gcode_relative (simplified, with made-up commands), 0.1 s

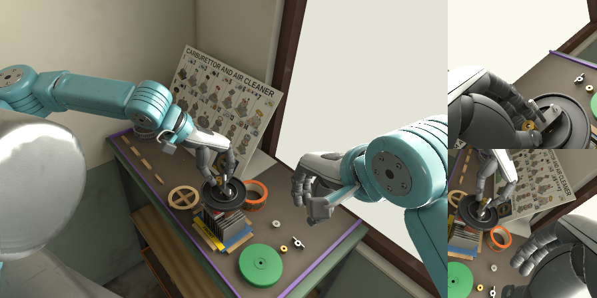R 401 -304 265, 0 0 -100, 84 54 0, 23, tips 15 28 124, 23 65 125, 7 65 126. L 487 -110 167, -12 -22 -97, -76 65 -5, 10, tips 17 -34 124, 24 -60 125, 6 -59 125. Base. Camera 82 -282 620, 71 28 -64, 40 -92 4

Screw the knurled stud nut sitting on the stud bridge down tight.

T1 G91 G1 X0.0 Y0.0 Z0.0 A0.0 B0.0 C0.0 S22.8
T2 G91 G1 X-0.9 Y-0.6 Z0.9 A0.0 B0.1 C10.5 S13.8
T2 M100 (thumb) 0.1 1.1 0.0
